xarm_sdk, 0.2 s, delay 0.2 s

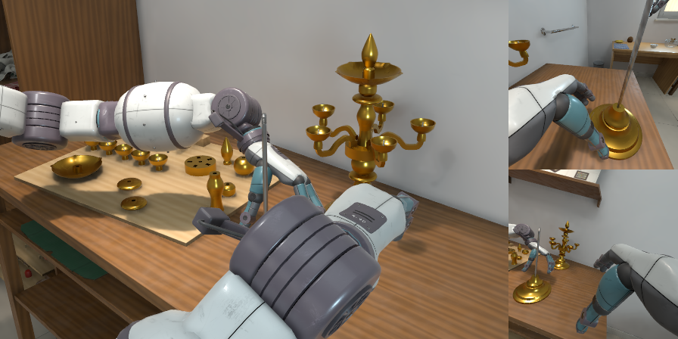R 603 -498 277, 29 43 -86, 88 23 41, 119, tips 21 -14 152, 30 130 154, 6 130 155. L 740 -119 89, -39 -36 -85, -65 76 -3, 104, tips 21 7 153, 33 -118 155, 9 -117 155. Base. Camera 236 -939 664, 44 79 -42, 86 -50 -3
right.set_servo_cartesian([602.7, -497.8, 277.1, 154.3, -18.2, 113.3])
right.set_gripper_position(850)
right.move_thumb(21.3, -13.6, 151.9)
right.move_index(29.9, 129.6, 153.6)
right.move_middle(5.7, 130.3, 154.5)
left.set_servo_cartesian([739.8, -118.8, 89.0, -178.1, -31.8, -140.7])
left.set_gripper_position(742)
left.move_thumb(21.2, 6.8, 153.3)
left.move_index(33.5, -117.9, 154.9)
left.move_middle(9.2, -117.1, 154.6)
base.move(0.0, 0.0, 0.0)

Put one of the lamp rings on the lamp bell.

right.set_servo_cartesian([602.6, -497.5, 277.3, 154.3, -18.2, 113.3])
right.move_thumb(21.2, -13.5, 151.9)
right.move_index(30.0, 129.5, 153.6)
left.set_servo_cartesian([734.1, -28.3, 93.3, -181.7, -18.9, -141.5])
left.set_gripper_position(586)
left.move_thumb(21.5, -3.7, 152.9)
left.move_index(33.4, -104.8, 154.7)
left.move_middle(9.1, -105.8, 154.4)
base.move(0.0, -0.1, 0.0)
